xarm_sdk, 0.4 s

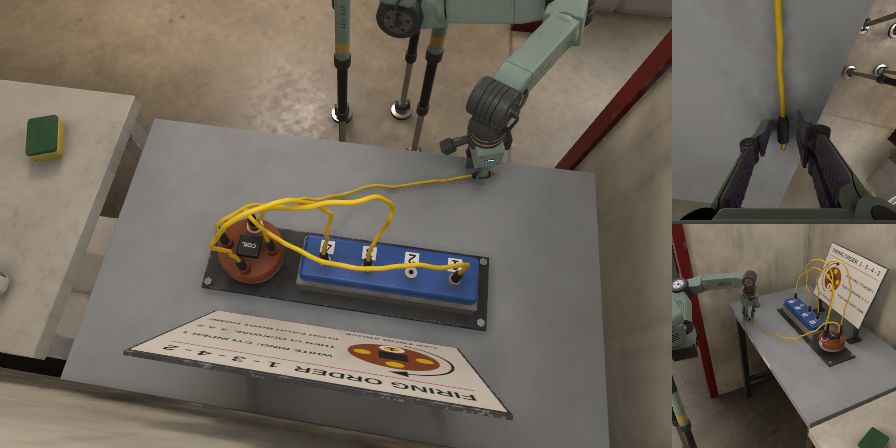R 648 123 28, 0 16 -99, -100 -3 0, 33. Base. Camera 1116 -191 922, -38 0 -93, 6 100 -2
arm.set_servo_cartesian([648.0, 123.1, 27.8, -179.9, 9.0, -88.2])
arm.set_gripper_position(232)
base.move(0.0, 0.0, 0.0)

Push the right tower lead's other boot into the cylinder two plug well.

arm.set_servo_cartesian([647.6, 123.2, 20.6, -179.9, 9.0, -88.1])
base.move(-0.1, 0.0, 0.0)
